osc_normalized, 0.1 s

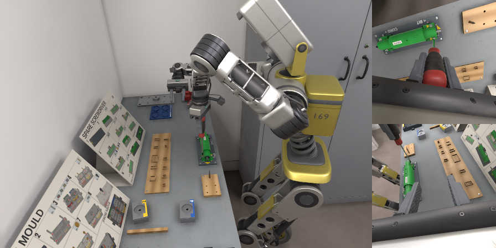R 544 -189 192, -21 86 -47, 97 24 0, 50. L 361 38 183, 0 0 -100, 16 99 0, 29. Base. Camera 128 903 758, 28 -81 -52, -96 -29 -7

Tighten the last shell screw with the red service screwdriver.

[0.000, 0.000, 0.000, 0.000, 0.000, 0.000, 0.08, -0.001, -0.001, -0.003, 0.003, -0.008, 0.318, 0.60, 0.000, 0.000, 0.000]
